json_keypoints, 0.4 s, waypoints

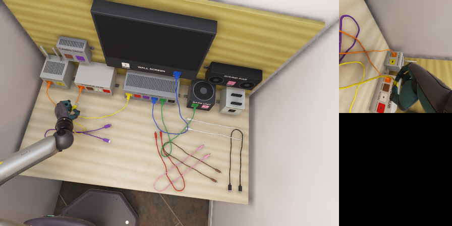R 620 110 140, 67 -30 -68, 42 91 2, 3, tips 18 34 106, 19 59 108, 7 45 63, -10 43 56, -22 42 51. Base. Camera 310 -265 1158, 33 -6 -94, 12 -99 11
{"arm": {"points": [540.3, 146.4, 221.9, 615.5, 100.1, 139.8, 625.2, 120.7, 140.2], "thumb": [17.6, 34.3, 106.3], "index": [18.7, 59.0, 108.0], "middle": [6.7, 45.1, 62.8], "ring": [-10.1, 42.7, 55.7], "little": [-22.3, 42.3, 51.0]}, "base": [0.0, 0.0, 0.000]}

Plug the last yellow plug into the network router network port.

{"arm": {"points": [568.2, 222.8, 226.6, 654.0, 203.5, 144.3, 656.6, 223.3, 144.8], "thumb": [19.6, 45.3, 100.2], "index": [20.7, 48.1, 102.0], "middle": [6.8, 44.9, 62.3], "ring": [-9.8, 42.4, 54.9], "little": [-22.0, 42.3, 51.2]}, "base": [0.2, 0.0, 0.000]}
